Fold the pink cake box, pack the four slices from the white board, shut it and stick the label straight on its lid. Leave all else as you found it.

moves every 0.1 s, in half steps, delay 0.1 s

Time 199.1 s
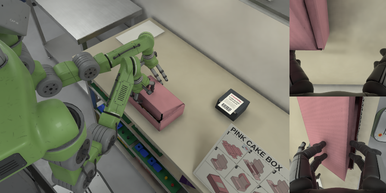C552 R503741446524595520428531438059t518463646i518538647m482538647r482462646e462707366 L514755495516598513436500577126t518601627i518398629m482399629r482601629e440693444

R489506483498500504500t501500500i500501500m500501500
R488506482495500503500t500500499i500501500m500501500r500499500
R488506482t499500500i500502500m500502500r500499500 Li500498498
R488510482496500505500t500496500i500505500m500505500r500496500 Li500499499
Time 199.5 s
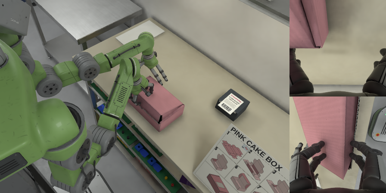C552 R501741443522596519427529438065t519459646i518540646m482540647r482458646e461708364 L514755495516598513436500577126t518601627i518398629m482399629r482601629e440693444

R487518484494500506500t500490500i500510500m500510500r500490500
R490524488491500508500t500484500i500515500m500515500r500484500
R492526491492500510500t500478499i500517500m500517500r500478499
R496526493492500510500t500480498i500513500r500480498
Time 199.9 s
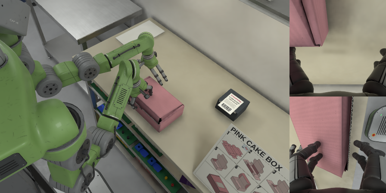C552 R499745441518597515426523436095t518443646i518554647m482554647r482442646e461708363 L514755495516598513437500577126t518601627i518398629m482399629r482601629e440693444

R497528495494500509500t500486498r500485498
R498526497493500507500
R498520497r500498500
Rt500501500m500501500r500502501
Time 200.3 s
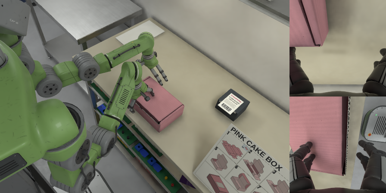C552 R498749440514598512426518436116t519429644i518561647m482560647r482428645e461708364 L514755495516598513437500577126t518601627i518398629m482399629r482601629e440693444

Rt500503501r500504501
Rt500508502r500508502
Rt500509502r500509502
Rt500506502i500497500m500497500r500507502
Rt500511503i500489501m500489501r500515504
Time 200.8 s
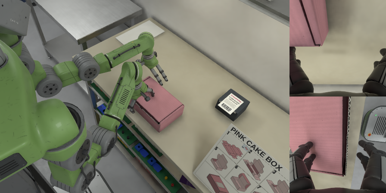C552 R499749440514598512426518436111t519433645i518561647m482561647r482432645e461708364 L515755495516598513437500577126t518601627i518398629m482399629r482601629e440693444

Rt500515503i500481502m500480502r500522504
R498504497t500521502i500475500m500475500r500529503
R502506499502500496500t500528500i500466496m500466496r500541499
R507510503506500491500t500527498i500469494m500470494r500541496
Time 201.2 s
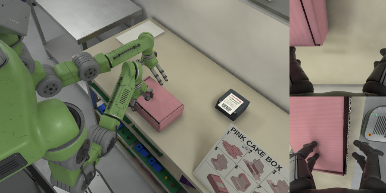C552 R499748441515598513426520436077t518447648i518540648m482540648r482445648e461708363 L514755495516598513437500577126t518601627i518398629m482399629r482601629e440693444

R508512504508500490500t500525496i500473492m500473492r500539493
R509514506508500490500t500520495i500477492m500477492r500534491
R512512507508500490500t500518495i500479493m500479493r500529492 Li500499499
R513510508508500490500t500507499i500487497m500487497r500515497
